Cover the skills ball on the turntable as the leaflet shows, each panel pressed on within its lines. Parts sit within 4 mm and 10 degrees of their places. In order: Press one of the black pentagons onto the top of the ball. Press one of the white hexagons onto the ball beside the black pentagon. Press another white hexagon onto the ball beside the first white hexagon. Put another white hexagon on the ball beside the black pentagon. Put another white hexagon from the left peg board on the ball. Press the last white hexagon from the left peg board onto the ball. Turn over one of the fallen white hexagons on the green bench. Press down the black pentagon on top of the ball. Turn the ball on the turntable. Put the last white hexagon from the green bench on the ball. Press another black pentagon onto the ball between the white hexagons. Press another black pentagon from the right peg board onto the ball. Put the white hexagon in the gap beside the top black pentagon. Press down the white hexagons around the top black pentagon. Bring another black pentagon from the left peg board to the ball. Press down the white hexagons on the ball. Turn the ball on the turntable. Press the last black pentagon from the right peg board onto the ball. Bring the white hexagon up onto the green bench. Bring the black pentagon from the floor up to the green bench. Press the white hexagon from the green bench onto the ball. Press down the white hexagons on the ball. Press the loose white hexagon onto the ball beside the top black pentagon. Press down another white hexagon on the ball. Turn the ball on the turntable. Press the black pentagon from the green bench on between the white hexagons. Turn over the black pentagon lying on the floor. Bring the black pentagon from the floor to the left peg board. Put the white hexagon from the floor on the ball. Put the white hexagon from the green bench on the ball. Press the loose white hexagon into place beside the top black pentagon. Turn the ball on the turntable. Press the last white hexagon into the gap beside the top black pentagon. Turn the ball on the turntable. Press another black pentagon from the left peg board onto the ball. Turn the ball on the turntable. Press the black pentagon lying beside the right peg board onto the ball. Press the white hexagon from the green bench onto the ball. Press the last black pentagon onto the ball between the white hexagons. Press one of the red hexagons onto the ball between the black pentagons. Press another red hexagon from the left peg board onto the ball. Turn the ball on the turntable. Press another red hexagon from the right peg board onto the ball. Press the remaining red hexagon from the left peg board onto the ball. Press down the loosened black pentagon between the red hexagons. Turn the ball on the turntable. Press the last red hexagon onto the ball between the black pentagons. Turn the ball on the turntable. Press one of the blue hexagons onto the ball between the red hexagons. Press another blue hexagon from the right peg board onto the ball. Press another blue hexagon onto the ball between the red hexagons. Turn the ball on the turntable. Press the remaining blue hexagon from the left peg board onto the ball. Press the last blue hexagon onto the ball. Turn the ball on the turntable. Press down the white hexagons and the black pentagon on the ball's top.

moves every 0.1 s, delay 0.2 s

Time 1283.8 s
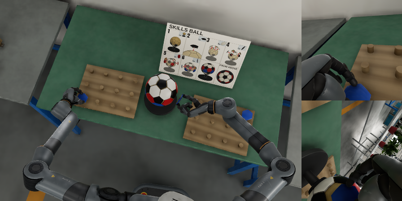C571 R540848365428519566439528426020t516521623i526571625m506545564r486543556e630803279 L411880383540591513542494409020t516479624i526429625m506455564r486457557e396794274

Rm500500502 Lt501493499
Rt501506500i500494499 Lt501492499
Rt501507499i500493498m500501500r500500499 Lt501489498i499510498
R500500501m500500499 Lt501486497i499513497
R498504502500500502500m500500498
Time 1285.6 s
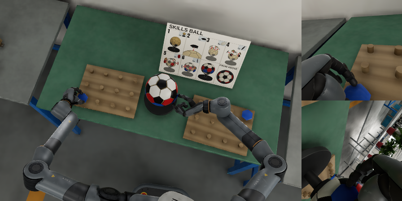C571 R535852368426514566439526425021t516520623i526571624m506545564r486543557e626810282 L411880383540591513542494409020t516479623i526429625m506455564r486457557e396794274

R498500501 Lt502485497i499514496
R498500501 Li499515496
R498500502 Li499514496
R498500502
R498500501 Lt502486498i499513497
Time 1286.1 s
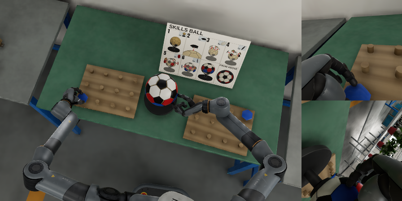C571 R534852368426514566438527426021t516520623i526571624m506545564r486543557e626810282 L411880383540591513542494409020t516479623i526429625m506455564r486457557e396794274

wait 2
Lt501487497i499512497
Lt501489498i499511498
R498500501 Lt501491498i499509498
hold
Rt501509499i499492499 Lt501492498i499507498
Rt501511498i499491498 Lt501493499
Rt501513498i499489498 Lt501491499i499509498
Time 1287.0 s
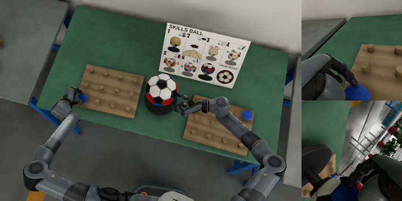C571 R534852368426514566438527426021t516520623i526570625m506545564r486543557e625810283 L411880383540591513542494409020t516479623i526429625m506455564r486457557e396794274

Ri499488497 Lt502487498i499513497
R499501501502498502500t501511498i499491498 Lt502483497i499516496
R499502501504496505500t501508499i499493499
R500503501505496507500t501506499i500495499 Lt502485497i499515496
R500502501505496507500t501504499i500497499m500500501r500499501 Lt502487497i499513497
Rt501503499i500498499m500500502r500499502 Lt501489498i499511498
R499501500501499501500t501502500i500498500m500499504r500499503 Lt501490498i499510498
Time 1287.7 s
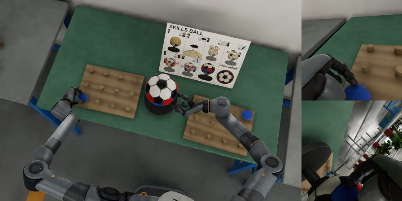C571 R534852368422504563440527425021t516520624i526570625m506545564r486543557e624814283 L411880383540591513542494409020t516479624i526429625m506455564r486457557e396794274

Ri500499500m500499504r500499503 Li499509498
Rt500502500m500499504r500499503 Lt501492499i499508498
Rt500502500m500500503r500499503 Lt501494499i500506499
Rt500501500i500501500m500500503r500499503 Lm500500501r500500501
R498501501i500502500m500500504r500499504
